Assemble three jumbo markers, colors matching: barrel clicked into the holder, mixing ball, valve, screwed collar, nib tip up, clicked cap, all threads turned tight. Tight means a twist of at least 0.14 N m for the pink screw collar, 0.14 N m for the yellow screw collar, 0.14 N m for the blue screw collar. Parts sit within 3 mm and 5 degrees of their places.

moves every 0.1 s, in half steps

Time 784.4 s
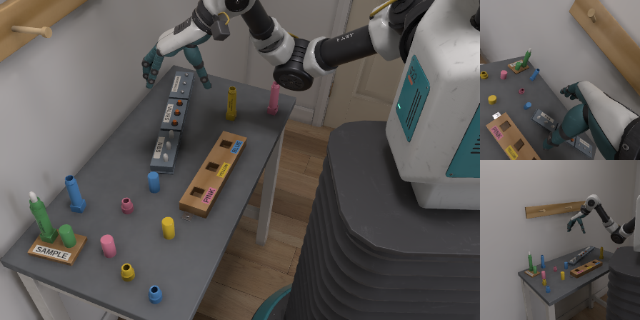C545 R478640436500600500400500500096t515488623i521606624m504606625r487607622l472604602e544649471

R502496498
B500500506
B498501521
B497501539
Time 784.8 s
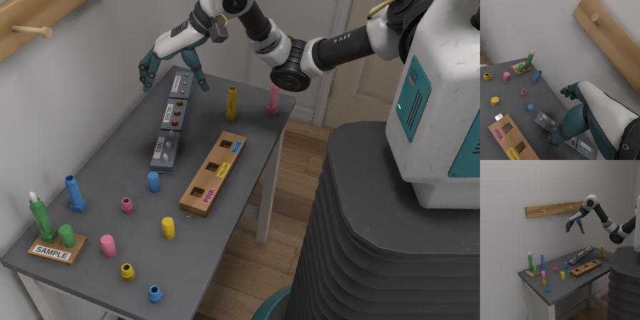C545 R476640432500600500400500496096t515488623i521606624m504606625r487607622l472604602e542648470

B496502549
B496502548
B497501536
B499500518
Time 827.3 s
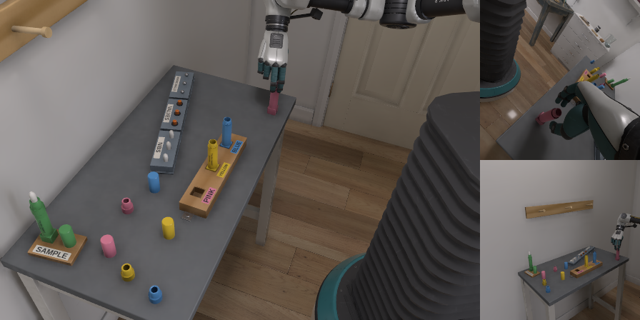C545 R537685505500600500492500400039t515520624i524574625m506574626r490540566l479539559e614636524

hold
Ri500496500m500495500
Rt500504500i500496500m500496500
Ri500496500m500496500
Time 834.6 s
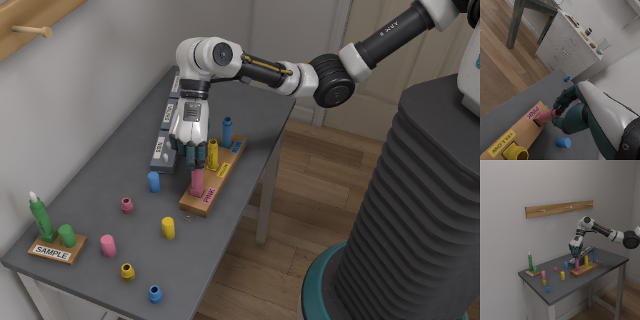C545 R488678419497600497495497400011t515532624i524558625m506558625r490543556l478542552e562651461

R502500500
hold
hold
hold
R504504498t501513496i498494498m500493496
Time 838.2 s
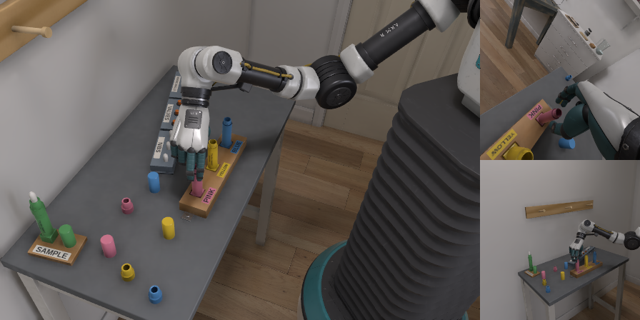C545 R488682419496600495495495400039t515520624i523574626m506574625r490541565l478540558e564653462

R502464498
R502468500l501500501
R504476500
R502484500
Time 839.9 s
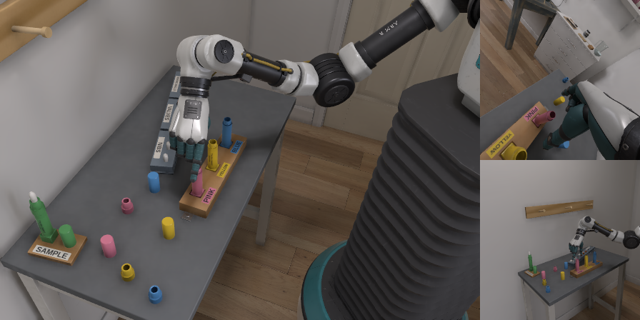C545 R488677419496600495495495400070t515488623i515604624m506544575r490541566l479540559e562652462

Rt500504501i500498501
R503498508500504500500t500515501i500488501
R500498520500510500500t500515500
R498500540500518500500t500512496i500488496
R493504559502528500500t500509491i500489488
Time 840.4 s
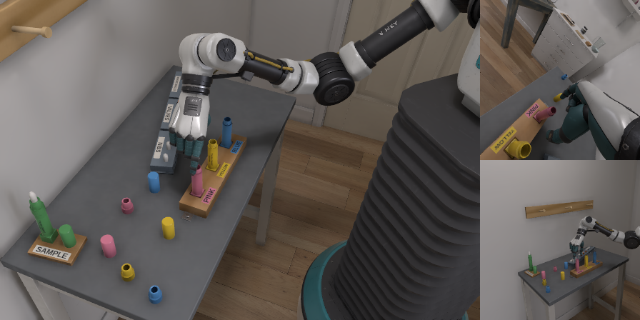C545 R488677423496600495488495401048t515504623i515591625m506544575r490541566l479540559e563653466

R491508573502534500500t501512484i501487483
R489510581502538500500t501510486i501489487
R490510583500540500500t501511490i501490493
R490510585500540498500t501510496i501490498
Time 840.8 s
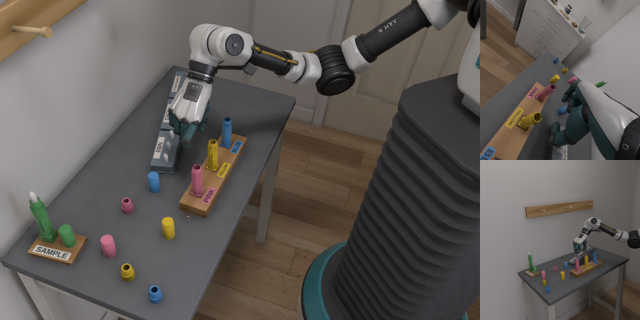C545 R485680439496600497464496407027t516517607i516575608m506544575r490541566l479540559e568656480

R490512585502540498500t500506499i500494499
R490512585502540500500t501506500i501495500
R490512583502542500500t500500501
R490510583500542500500t500499500
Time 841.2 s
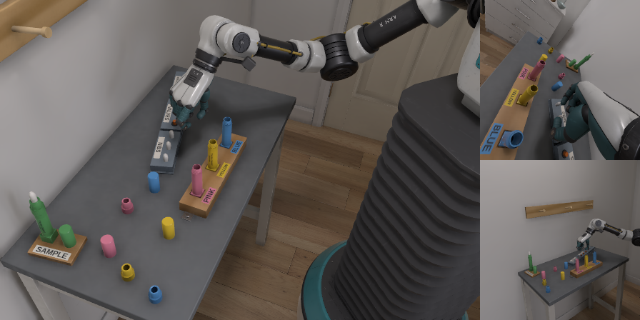C545 R483683456496600499439497421015t517525607i517567608m506544574r490541566l479540559e573655495

R490510583500540500500t500502500i500499500
R490510585502540500500t500500499
R488510585502540500500t500503499i500496499m500500499r500500499l500500499
R488510585500540498500t500500499i500499500m500500499r500499500l500499500
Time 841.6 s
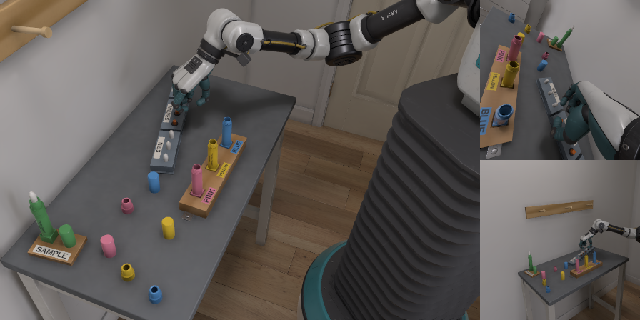C545 R481685471497600500421498438015t517525606i517567608m506544574r490541566l479540559e577653506

R490512585500540498500t500504499i500496499m500500499r500500499l500500499
R490512585502540500500t501502501i500502501m500500501r500500501l500500501
R490510585502540500500i500502500m500500501
R490510583500540500500t500500501
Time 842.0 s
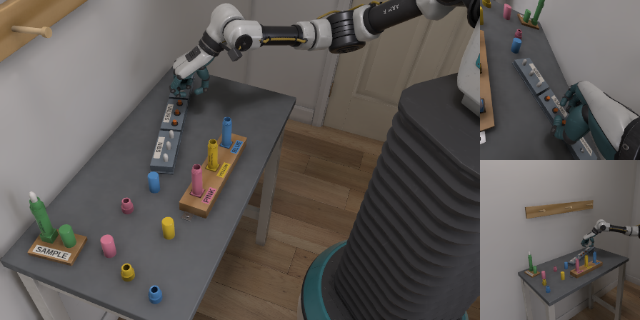C545 R478688491498600501406499466012t518528606i518566608m506543574r490540566l478539560e580649515

R488510585500542500500
R488512583500540500500
R490510585502540498500
R490510585502540498500
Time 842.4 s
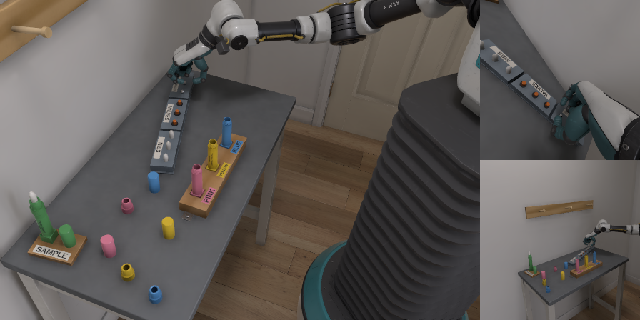C545 R475691509499600501400499493012t517528607i518567607m506543574r490540566l478539560e580646518

R490510583500542500500
R488512583500540500500
R489512581500538500500
R491514577500538500500
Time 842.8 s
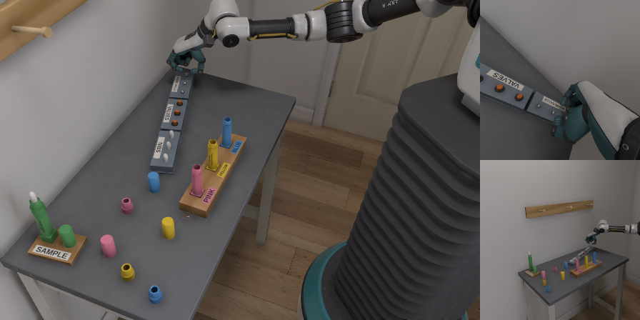C545 R473694526500600500402500521012t517528607i518567607m506543574r490540566l478539560e578644518

R494514565502532500500
R495514551502526500500
R497512532502518500500
R500512518500512500500
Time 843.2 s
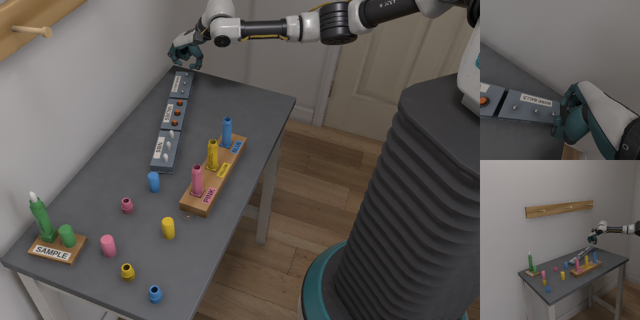C545 R471698537501600500408501539012t517528607i518567607m506543574r490540566l478539560e574644514

hold
R502500502500504502500
hold
R504496498502500500500
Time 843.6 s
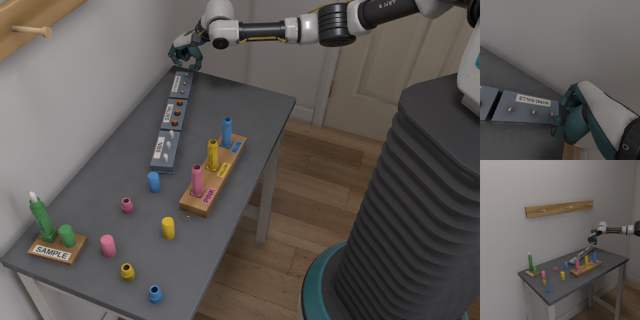C545 R471699538500600500410500543012t517528607i518567607m506543574r490540566l478539560e573644513

hold
hold
hold
R502498498498500502500
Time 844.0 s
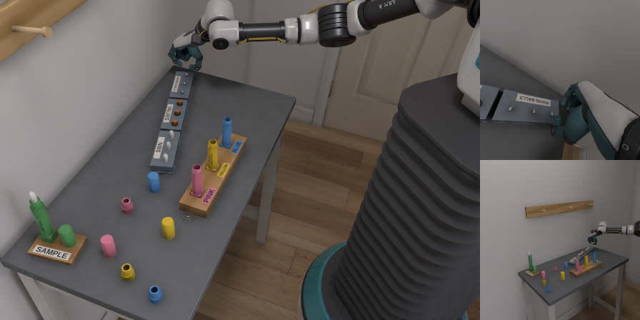C545 R471699538501600501409500542012t517528607i518567607m506543574r490540566l478539560e573644513

R502500498
R502504498
R502508498
R504514498
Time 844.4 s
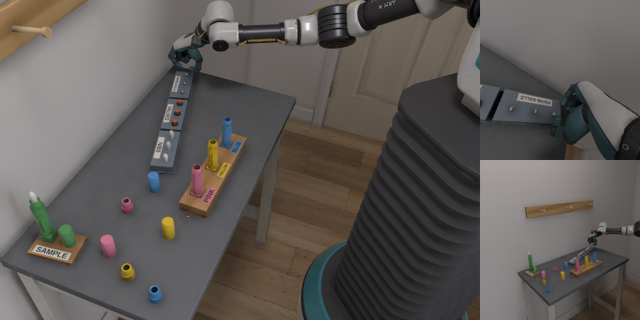C545 R471701538500600500409500542012t517528607i518567607m506543574r490540566l478539560e573645512

R504516498
R502518500
R502516500
R504514498
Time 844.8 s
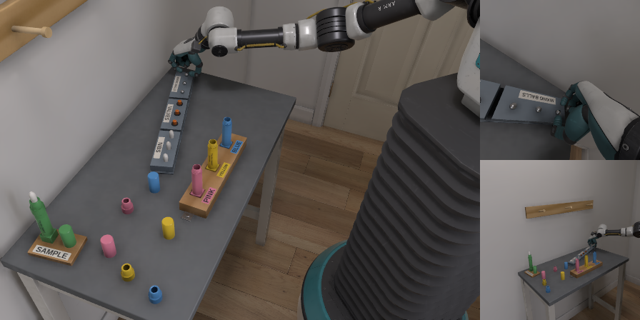C545 R471706538500600500409500542012t517528607i518567607m506543574r490540566l478539560e572646510

R504508498
hold
hold
R502498500
R502500500
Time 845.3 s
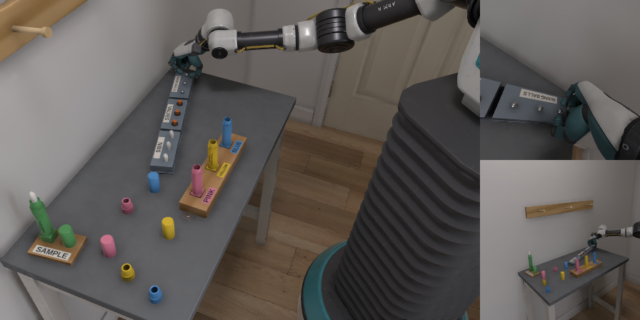C545 R471707538500600500409500542012t517528606i518566607m506543574r490540566l478539560e571646509

Ri499500501
hold
hold
Rt500505500i500496501
hold
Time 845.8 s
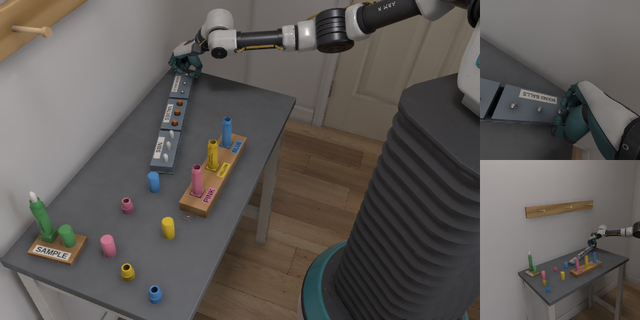C545 R470707538500600500409500542011t517528606i517565607m506543574r490540566l478539560e571646509

Ri500495500
Rt501500500i500495500
R506500497t500496500i500495500
Rt500496500i500496501
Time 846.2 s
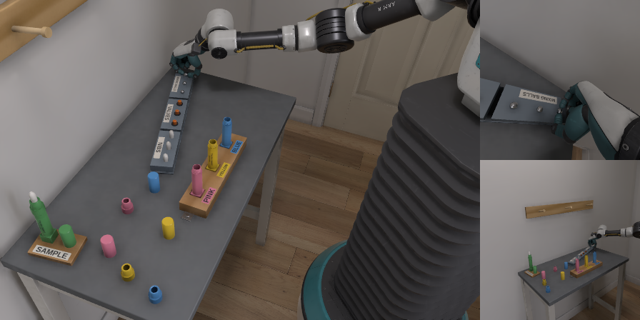C545 R470707538500600500409500542005t518531606i518559607m506543574r490540566l478539560e571646509

Ri501496501
Ri500496500
Ri500495500
Ri500495500
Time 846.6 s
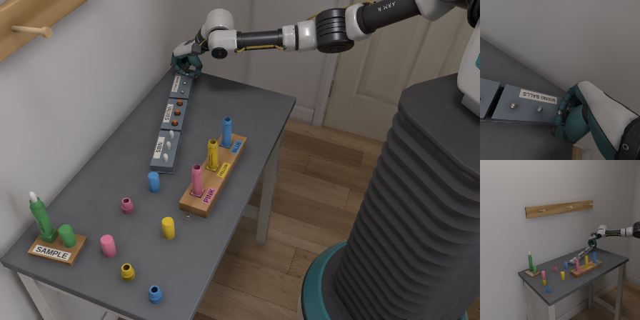C545 R470707538500600500409500542005t517528606i519554607m506543574r490540566l478539560e571646509

Ri500500501
Rt500503499i500499499m500500499r500500498l501500499
R504498498t500504499m500500497r500500497l501500497
R504492498i500498499
